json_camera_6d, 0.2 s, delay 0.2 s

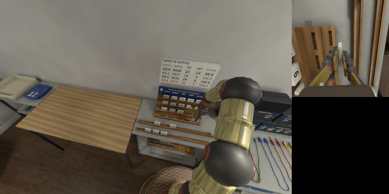R 442 190 989, 0 67 74, -22 72 -65, 9. Base. Camera 992, 0 -67 -74
{"arm": {"position": [0.442, 0.190, 0.989], "rotation": [0.974, 0.164, -0.153, -0.224, 0.723, -0.653], "gripper": 0.009}, "base": [0.000, 0.000, 0.000]}

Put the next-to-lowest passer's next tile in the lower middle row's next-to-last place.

{"arm": {"position": [0.415, 0.136, 1.047], "rotation": [0.974, 0.166, -0.151, -0.224, 0.737, -0.638], "gripper": 0.000}, "base": [0.000, 0.000, 0.000]}
